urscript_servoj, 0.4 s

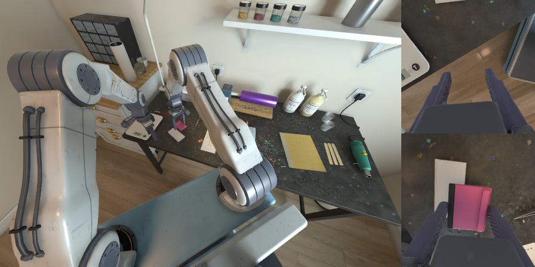R joints -4 57 86 0 37 -17, 776 -152 835, 0 0 -100, 35 -94 0, 57. L joints -21 47 95 0 38 -50, 721 17 891, 0 0 -100, -95 -32 0, 48. Torso joints 742. Camera 227 -32 1475, 54 -26 -80, -44 -90 0
servoj([-0.0678, 0.9936, 1.5089, -0.0034, 0.6386, -0.2918]) # right
rq_move(72) # right
servoj([-0.3644, 0.8153, 1.6588, -0.0001, 0.6660, -0.8757]) # left
rq_move(101) # left
set_torso([0.742])

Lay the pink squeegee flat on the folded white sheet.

servoj([-0.0958, 1.0172, 1.4981, -0.0039, 0.6258, -0.2316]) # right
rq_move(85) # right
